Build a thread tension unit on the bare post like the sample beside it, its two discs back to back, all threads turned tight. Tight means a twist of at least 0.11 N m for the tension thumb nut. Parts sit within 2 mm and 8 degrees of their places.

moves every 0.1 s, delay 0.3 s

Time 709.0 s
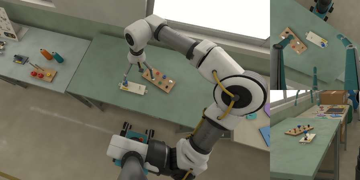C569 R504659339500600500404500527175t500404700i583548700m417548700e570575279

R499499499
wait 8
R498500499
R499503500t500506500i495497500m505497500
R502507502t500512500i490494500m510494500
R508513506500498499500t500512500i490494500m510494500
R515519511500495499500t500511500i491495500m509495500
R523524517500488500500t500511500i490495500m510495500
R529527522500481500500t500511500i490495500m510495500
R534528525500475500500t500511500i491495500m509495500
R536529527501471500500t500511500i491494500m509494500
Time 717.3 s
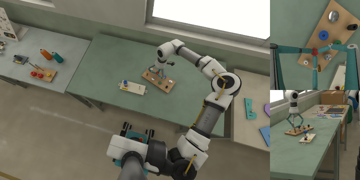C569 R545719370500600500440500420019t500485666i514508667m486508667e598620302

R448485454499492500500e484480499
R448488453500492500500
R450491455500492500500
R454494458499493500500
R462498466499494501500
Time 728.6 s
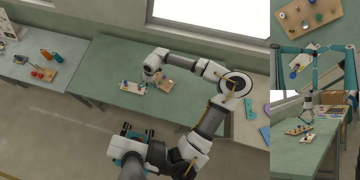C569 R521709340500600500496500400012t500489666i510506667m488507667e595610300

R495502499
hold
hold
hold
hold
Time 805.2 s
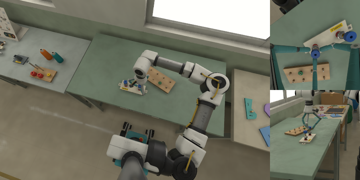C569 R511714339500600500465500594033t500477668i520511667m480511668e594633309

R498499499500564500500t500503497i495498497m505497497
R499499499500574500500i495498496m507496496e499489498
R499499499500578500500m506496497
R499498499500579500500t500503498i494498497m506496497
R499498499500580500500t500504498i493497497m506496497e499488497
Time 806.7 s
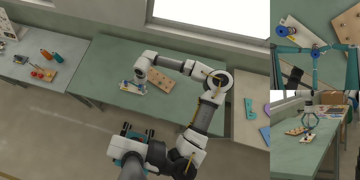C569 R511714339500600500597500475023t500483666i517508667m484509667e592623307

R499499498500577500500
R499498498500557500500
R499498498500535500500
hold
hold
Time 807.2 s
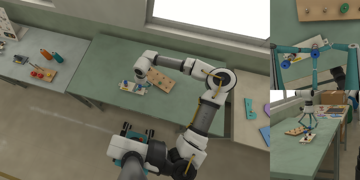C569 R511714339500600500526500404023t500482666i516508667m484508667e589615305

hold
hold
hold
R498498498500521500500t500506497i491498496m508496495e496490497
R498498498500540500500t500507497i490498495m509495495
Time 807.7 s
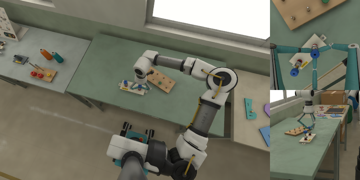C569 R511714339500600500496500400023t500482666i516508667m484508667e589614305

R498498498501540500500
R498498498501528500500i490497495
hold
hold
R498498498
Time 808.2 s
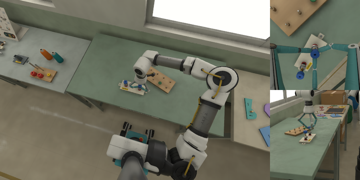C569 R511714339500600500468500405023t500482666i516508667m484508667e587610304

hold
hold
R498498498500519499500
R498498498500538500500t500506497i491498496m509496495
R498498498500555500500
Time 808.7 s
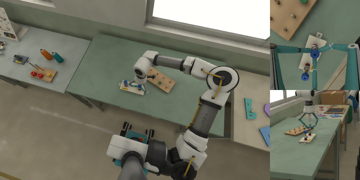C569 R511714339499600500457500410023t500482666i516508667m484508667e586609303

R498498498500562500500t500505498i492498497m508497496
R498498498500564500500
R498499498500565500500i493499497
R498499498500566500500
R498498498500563500500t500504499i495499498m506497497e484479492
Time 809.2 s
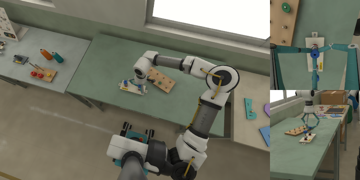C569 R511714339500600500421500439023t500482666i516508667m483508667e584605302

R498498499500548500500t500501499i498499499m502499499
R498498499500529500500t500499500i501500500m500500501
Rt500498500m499500500
Rt500498500i502501500m499501500
Rt500498500i502502500m498501499
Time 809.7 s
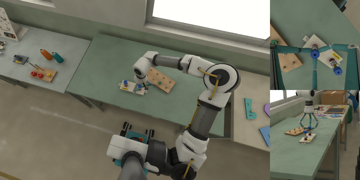C569 R511714339500600500401500516024t500482667i516508667m483509667e578598300

Rt500497500i503502500m498502500
Rt500498500m498501500
Ri502501500m499501500
R499500499500496500500i501501500
R499500499500476500500t500499500
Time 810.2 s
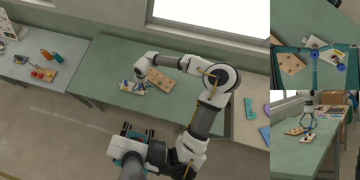C569 R511714339500600500404500527030t500479667i519510668m480510667e578597299

R499499499500453500500
R499499499500433500500
R499499500500423500500m500501500
R499499500501420499500
R499499500501418499500e515525508
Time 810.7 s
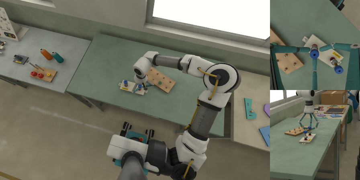C569 R511714339500600500400500509034t500477667i521511668m479511667e580599300

R499499499501418499500
R499499499500418500500
R499499499500418500500
R499499500500418500500e511523506
R499499499500417500500
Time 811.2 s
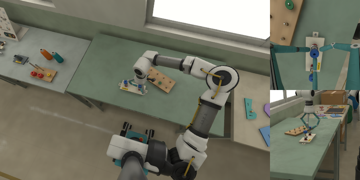C569 R511714339500600500442500419034t500476667i521511668m479512667e586608303

R499499499501417499500
R499500499501417500500
R499500500501418500500e507519504
R499500499500418499500
R498499500500418499500
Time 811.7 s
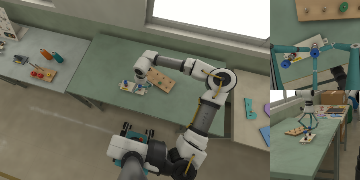C569 R511714339500600500545500411034t500476667i521511668m479512667e590617306

R498499499500417499500
R499499500500417500500e505518503
R499499499500417500500
R499499499500418500500
R499499499500418500500e504514502
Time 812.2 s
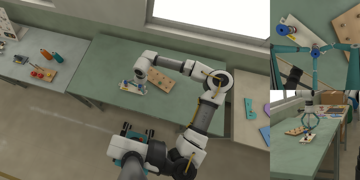C569 R511714339500600500600500498034t500476667i521511668m479512667e592624308

R499499499500417500500
R499499500500417500500
R498499499500417500500e504512501
R498499499500417500500
R499499499501422499500t500502500i497499500m502499500
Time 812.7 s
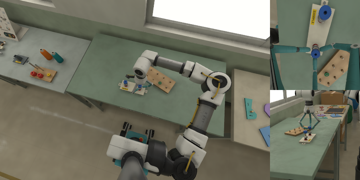C569 R511714339500600500548500588034t500476667i521511668m479512667e594630308

R499499499501442500500t500504500i495498500m504498500
R499500499500470500500t500504500
R499499500500510500500t500504500i496498500m504498500
R498499500500543500500t500504501i500500499m499500500e499493499
R498499499500567499500t500501499i497498498m503499498
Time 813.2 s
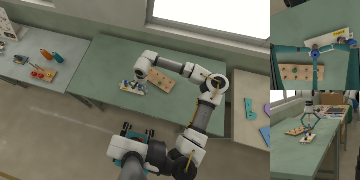C569 R511714339500600500449500586030t500478667i518510668m481511667e594634309

R499499499500577500500t500503498i494497497m505497497
R499500499500582500500t500505496i491496496m508495496
R499499500500583500500
R499499499500584500500e499486497
R499499499500584500500
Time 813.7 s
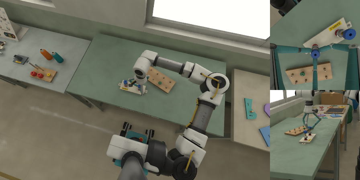C569 R511714339500600500492500600026t500482667i517509667m483511667e594632309

R499499499500584500500
R500499498500584500500e498484496
R500499498500584500500
R500499498500584500500
R499499498500583500500
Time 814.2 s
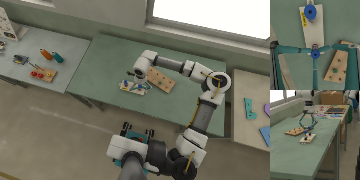C569 R511714339500600500585500552024t500483666i516508667m484510667e593627308

R499499498501583500500e497482495
R499499498501583500500
R499499497501584500500
R498499497500584500500e494481495
R498499497500584500500i491499496m505496497
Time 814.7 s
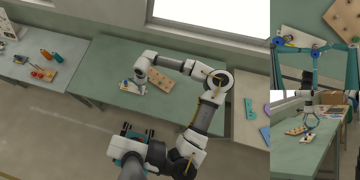C569 R511714339500600500585500448024t500482666i516508667m484510667e591621307

R498499498500584500500
R498499498500584500500e491477493
R498499498500584500500
R498499498500584500500
R498499498500584500500i492500497m505495497
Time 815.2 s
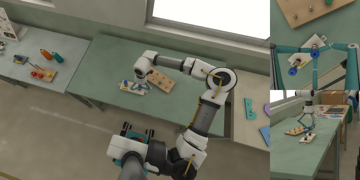C569 R511714339500600500492500400024t500482666i516507667m484510667e588614305

R498498498500580500500e484474491
R498498499500560500500m504493497
R498499499500537500500
R499499499
Rt500506497i493501498m503491497
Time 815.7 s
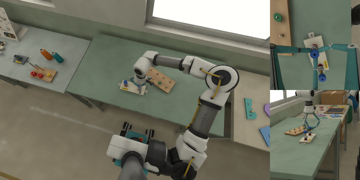C569 R511714339500600500408500462023t500482666i515507666m485511667e583604302

hold
hold
hold
R499499499500522499500t500507496i492501497m504489496
R499499499500540499500t500508495i490500496m505488495
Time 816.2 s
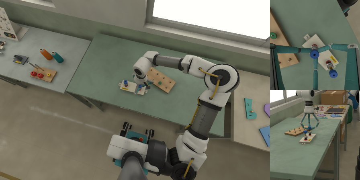C569 R511714339499600500400499492023t500482666i515507666m485512667e581601301

R499499499501541500500m505487495
R499498499501528500500t500508496
hold
R498498499500506500500
hold
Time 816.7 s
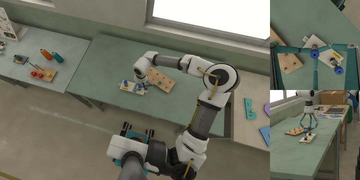C569 R511714339500600500402500520023t500482666i515507666m485511667e579598300

Ri488502496
hold
hold
Rt500503498i494501498m504495498
Rt500501500i500499500m501500500
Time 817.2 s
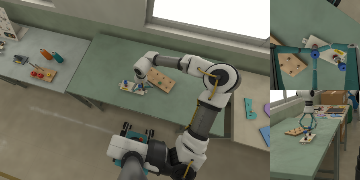C569 R511714339500600500405500531023t500483666i516506667m483509667e578597299

Rt500499500i501500500m499500500
R498497499t500499500i501501500m498500500
R498494499t500498500i501502500m498500500
R499489499t500498500i502503500m498501500
R499480499t500495500i505505500m496502500
R499472499t500494500i504505500m497502500
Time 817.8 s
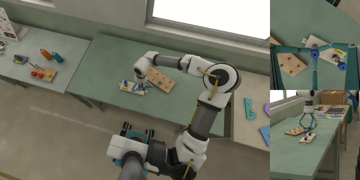C569 R511714339499600500405499532027t500480666i518506667m482510667e578597299

R499465499t500497501
R499461499
R499461499
R499464499
R499472499
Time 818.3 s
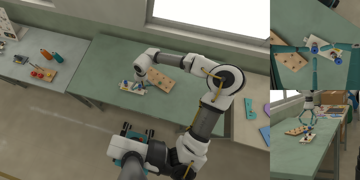C569 R511706339500600500405500532038t500474667i522512667m478512667e579594297

R499479500
hold
R499493500
hold
hold
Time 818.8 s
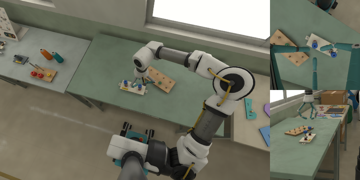C569 R511694339500600500405500532038t500475667i522512667m478512667e580590292

hold
hold
hold
hold
hold
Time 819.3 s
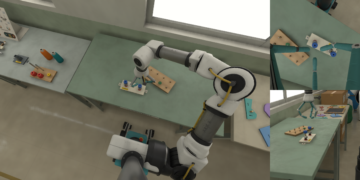C569 R511693339500600500405500532038t500475667i522512667m478512667e581589292

hold
hold
hold
hold
hold
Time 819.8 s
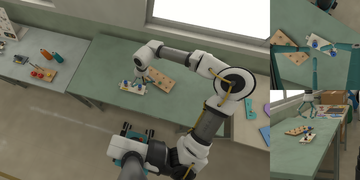C569 R511693339500600500405500532038t500475667i522512667m478512667e581589292

done
